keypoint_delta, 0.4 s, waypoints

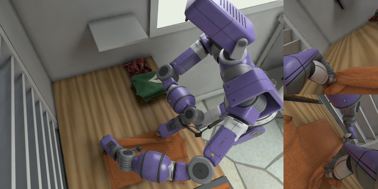R 107 969 511, -13 95 30, -93 -1 -37, 0, tips 15 39 125, 22 52 126, 4 51 127, -13 47 121. L -170 989 470, -27 92 29, 63 40 -66, 0, tips 16 -39 125, 21 -52 126, 5 -52 126, -13 -47 122. Base. Camera 1823, 0 78 62, 100 0 0

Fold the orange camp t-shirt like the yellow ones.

R504523489499499504499499504t507547471i496471484m501482490r500500500 L503508495495497506495496505t506453471i497530484m500515491r500500500 B500500500
